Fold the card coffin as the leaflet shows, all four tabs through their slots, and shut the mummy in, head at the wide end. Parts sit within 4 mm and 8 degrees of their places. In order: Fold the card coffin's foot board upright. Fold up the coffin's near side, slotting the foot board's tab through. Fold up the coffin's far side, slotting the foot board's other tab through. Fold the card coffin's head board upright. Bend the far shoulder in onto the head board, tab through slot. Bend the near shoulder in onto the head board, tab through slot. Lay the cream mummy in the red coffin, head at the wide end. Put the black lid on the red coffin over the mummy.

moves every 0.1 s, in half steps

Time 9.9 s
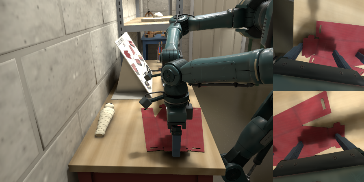C521 R528603445500600501509499600110e547526513 L524598388499600505508495600101e578527337

L500482518
L500486520
L501496524
L502506530
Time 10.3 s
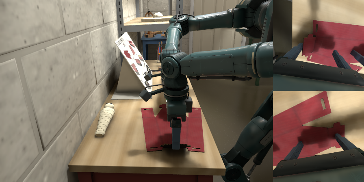C521 R528603445500600501509499600110e547526513 L524594391499600505508495600101e577525339

L502518536500502498500
L502524536496502498500
L502526530494500501500
L501526522492500501500
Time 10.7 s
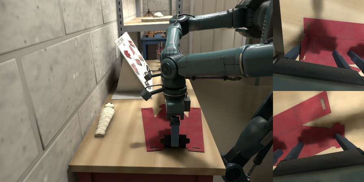C521 R528603445500600501509499600110e547526512 L525598398499600501509499600100e574527344

L499526512494500501500
L498528504494500501500
L500528502
L500532502496500498500
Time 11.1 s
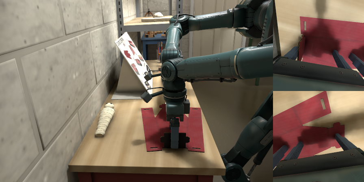C521 R528603445499600501509499600110e547526512 L525601399498600498509503600100e573528347

L500534502496500498500
hold
hold
R511496495500494498500
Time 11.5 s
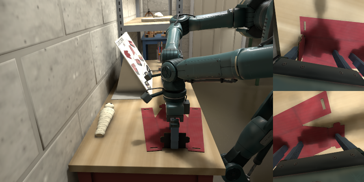C521 R528603445499600501509499600110e547526512 L525601399499600498509502600100e573528347

R521478489500486498500
R532466482502476500500 L502532502
R540470479504470500500 L506532499
R546482477504466500500 L510532499
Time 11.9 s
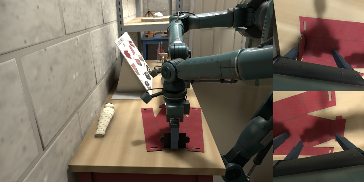C521 R535597441499600502494498600110e547523511 L524601399499600499509501600100e573528346

R543490475504466500500e493482473 L512530497
R543496475504464500500e493488471 L516530496e497502506
R541500475504466500500 L518530496
R534508478502466500500
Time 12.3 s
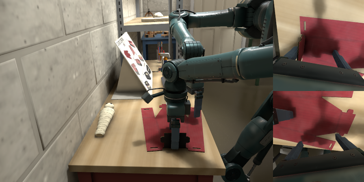C521 R544596436498600505468495595110e545521505 L525601399498600500508501600100e573527345

R528518481502466500500
R516524486502472500500
R505528489500480500500
R498528496500488500500
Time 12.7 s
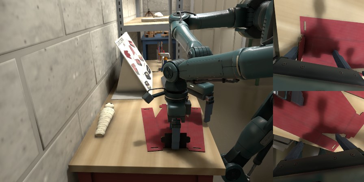C521 R548600432497600505449494586110e545523501 L525601399497600500508500600100e574527345

R494524501500496500500
R486514502
R478508505
R478504505
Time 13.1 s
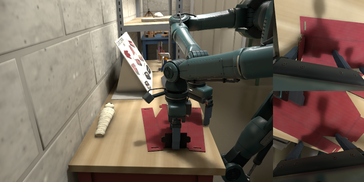C521 R547603433498600504446495584110e545524501 L525601399497600500508500600100e574527345

R484500504
R484494504
R482488504
R480482504
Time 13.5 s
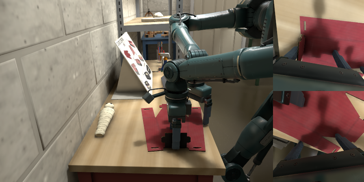C521 R547602433499600505445496584110e545524501 L525601399497600500507500600100e574527345

R477480507
R475480507
R473482507
R472484505
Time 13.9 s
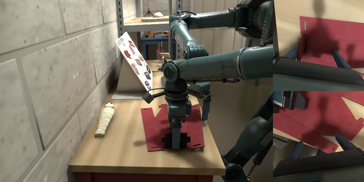C521 R545598433499600505445496583110e545522502 L525601399497600500507500600100e574527345

R478486505
R500492500
R524504495
R525526493
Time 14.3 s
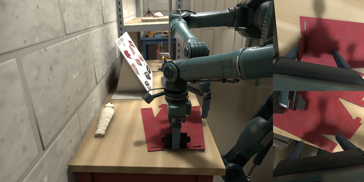C521 R547596433498600505447495584110e545521502 L525601399498600500507500600100e574527345

R512542497
R500532500
R498514500
hold
